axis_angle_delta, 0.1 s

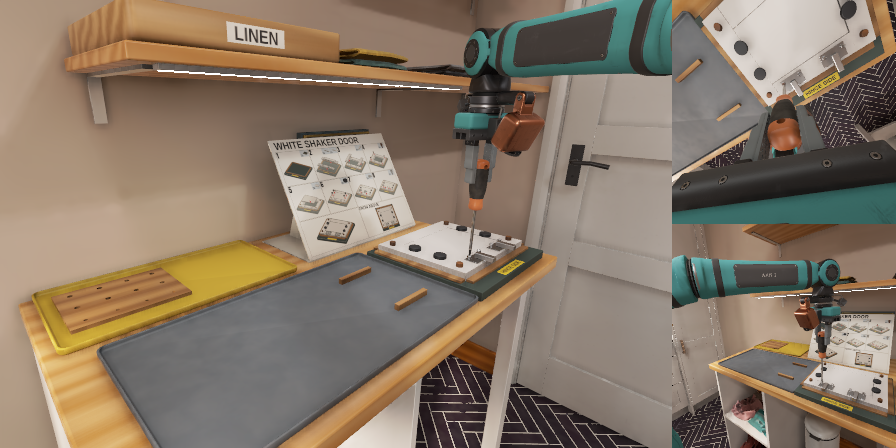R 601 7 217, 0 0 -100, 23 -97 1, 31. Base. Camera -92 430 352, 94 -18 -30, -19 -98 1

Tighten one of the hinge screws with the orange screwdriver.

position: 0.0 0.0 -0.1; rotation: 0.55 0.46 -0.70 0.6; gripper: 2.6
base: 0.0 0.0 0.0
